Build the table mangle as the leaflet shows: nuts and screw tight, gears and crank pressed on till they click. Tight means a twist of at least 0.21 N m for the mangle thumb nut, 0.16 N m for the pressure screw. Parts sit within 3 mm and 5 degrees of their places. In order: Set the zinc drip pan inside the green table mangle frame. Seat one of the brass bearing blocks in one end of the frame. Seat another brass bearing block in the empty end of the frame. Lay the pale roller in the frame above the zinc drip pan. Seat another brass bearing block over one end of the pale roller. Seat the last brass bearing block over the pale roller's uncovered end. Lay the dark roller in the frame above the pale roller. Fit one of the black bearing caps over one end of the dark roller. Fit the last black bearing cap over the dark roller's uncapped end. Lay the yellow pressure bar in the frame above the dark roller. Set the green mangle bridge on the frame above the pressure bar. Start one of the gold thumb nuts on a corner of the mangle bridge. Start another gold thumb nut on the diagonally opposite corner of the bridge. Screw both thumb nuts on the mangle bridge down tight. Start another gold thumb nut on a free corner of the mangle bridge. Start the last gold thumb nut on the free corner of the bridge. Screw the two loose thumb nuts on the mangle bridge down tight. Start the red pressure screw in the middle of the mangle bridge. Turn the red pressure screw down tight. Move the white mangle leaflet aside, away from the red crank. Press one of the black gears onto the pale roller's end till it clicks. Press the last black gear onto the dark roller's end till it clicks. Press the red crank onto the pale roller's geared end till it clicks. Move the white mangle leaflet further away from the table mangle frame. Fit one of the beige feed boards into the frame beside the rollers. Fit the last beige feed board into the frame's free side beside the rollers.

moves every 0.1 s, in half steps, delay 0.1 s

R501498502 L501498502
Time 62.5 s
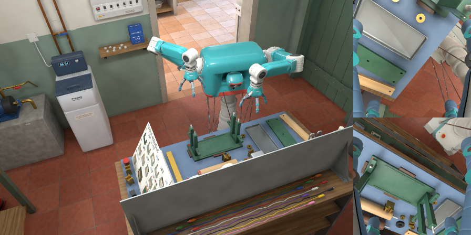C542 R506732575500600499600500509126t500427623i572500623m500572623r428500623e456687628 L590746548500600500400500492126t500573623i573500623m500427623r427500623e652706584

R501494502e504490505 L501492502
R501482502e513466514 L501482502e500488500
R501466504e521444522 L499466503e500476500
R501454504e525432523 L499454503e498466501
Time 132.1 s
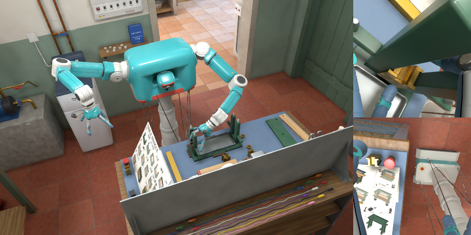C542 R374736513500600500535500594116t500435624i596500609m500565624r404500609e329678570 L505789523428566477437425480065t500532623i590500614m500455625r404500609e578746598

Rt500507500m500490500 L537394515511502464500m500513499
Rt500506500m500489500 L541382520509506459500i503500497m500521499
R498498501t500506500m500489500 L552388528505510460500i503500497m500518499
Rt500506500m500489500 L570406541498520465500i503500497m500510499
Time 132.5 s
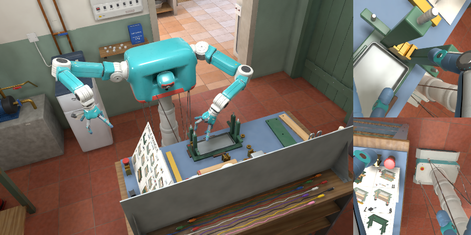C542 R374736513500600500535500594095t500444623i596500609m500553624r404500609e329678570 L514768527446583483420444479059t500532623i593500611m500460624r404500609e585727595

Rt500507500m500489500 L582424552494528470500i502500498m500505499
Rt500507500m500489500 L589444560492534471500
Rt500508500m500488500 L596462564494536470500
R501498502t500508500m500488500 L602476566496538472500i502500498
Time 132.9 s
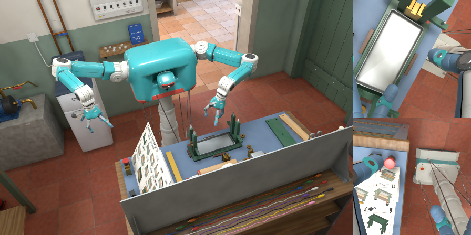C542 R374736513500600500535500594075t500452623i596500609m500541624r404500609e329678570 L533754538464593488407464499052t500532623i592500612m500467623r404500609e592712602

Rt500507500m500494500 L602486566496540472500i504500496
Rt500512500m500494500 L602494566498542471500
Rt500512500 L602498566501540472500
Rt500509498i500500501m500485495r500500501 L599498565503540473500
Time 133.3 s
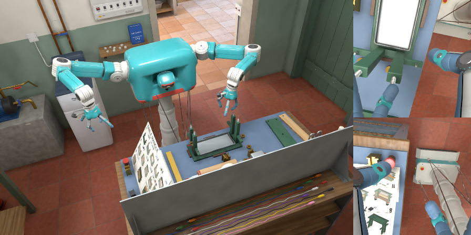C542 R374736513500600500535500594055t500463624i596500609m500532624r404500609e329677570 L555752552482598494405484529052t500532623i592500612m500467623r404500609e600705617

Rt500503499i501500500m500499499r499500500 L594498563504538475500
Rt500502500 L577498549504532480500
Rm500506502 L555498536504522486500
L527498518504512492500
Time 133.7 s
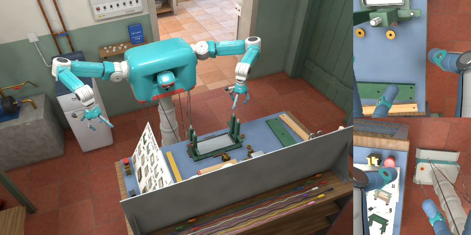C542 R374735513500600500535500594045t500470623i597500608m500528622r403500608e329677570 L574752564497600499414498552052t500532623i592500612m500467623r404500609e603700632

hold
L500496500
hold
hold
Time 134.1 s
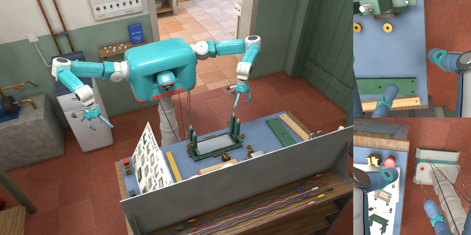C542 R374736513500600500535500594046t500471623i596500609m500530623r404500609e329677570 L577752566499600500416499554052t500532623i592500612m500467623r404500609e603699634

hold
R496498499500502500500
R493500498499506498500
R490502495499510496500
R489506493499512496500
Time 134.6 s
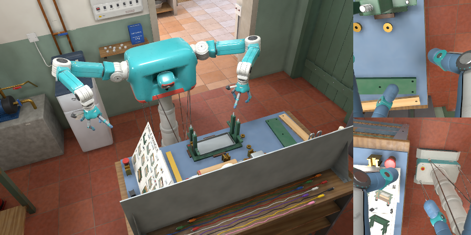C542 R374736513500600500537500593046t500471623i596500609m500530623r404500609e328678570 L577752566499600500416499554052t500532623i592500612m500467623r404500609e603699634

R487508494499516496500
R487510492498518494500
R488512489499520492500
R492516488501520491500
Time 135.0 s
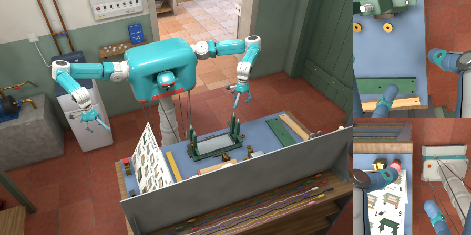C542 R371738511504600499547499588046t500471623i596500609m500530623r404500609e326683570 L577752566499600500416499554052t500532623i592500612m500467623r404500609e603699634

R495520487502522493500e515464501
R501524485502522493500e528442496
R506524481503522490500e538440489
R558436442476510479500e551426495
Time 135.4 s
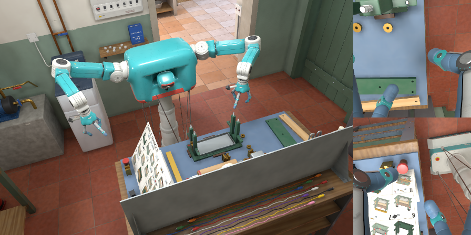C542 R370742507510600498560495580046t500471623i596500609m500530623r404500609e328677570 L577752566499600500416499554052t500532623i592500612m500467623r404500609e603699634

R615318411443498469500e553414518
R587304427444506467500e519452531
R512392456471522459500e478510527
R446468460489532463500
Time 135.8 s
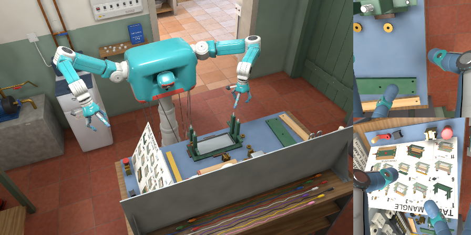C542 R387716493528591470565505576046t500471623i596500609m500530623r404500609e337663573 L577752566499600500416499554052t500532623i592500612m500467623r404500609e603699634

R429496455493532473500
R443502458491524480500e467546503
R591850585609492557500e673486310
R632856594616486565500e723460297 Le503494501
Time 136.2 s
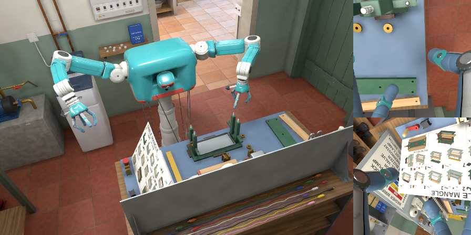C542 R375711483539580456579494561046t500471623i596500609m500530623r404500609e330672575 L576752566499600500416499554052t500532623i592500612m500467623r404500609e603700634

R662826583609486564500e717470284
R683782563592486552500
R680760554578490541500 L501504502500500500500
R662712545560492532500
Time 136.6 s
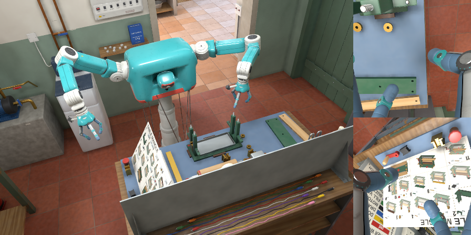C542 R381731486520595478582496558046t500471623i596500609m500530623r404500609e346660564 L577751566499600500416500554052t500532623i592500612m500467623r404500609e603698634

R630646533538496523500
R584574517516500516500
R534510499500502511500
R511486494494502506500
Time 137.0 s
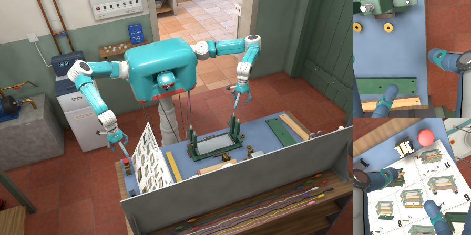C542 R405759492504600504581495559046t500471623i596500609m500530623r404500609e364671543 L577752565499600500416499554052t500532623i592500612m500467623r404500609e603698634

R509492497496502506500
R509494495
R505496496499502503500
hold
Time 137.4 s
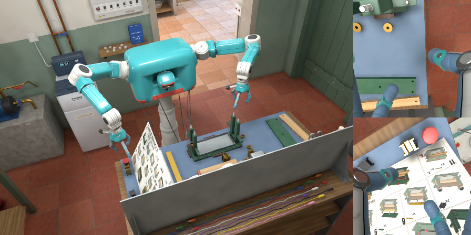C542 R408758491500600501582500558046t500471623i596500609m500530623r404500609e364674541 L577752566499600500416500554052t500532623i592500612m500467623r404500609e603698634

hold
hold
hold
R477494519500502500500 L522510503500480500500t500497500m500503500
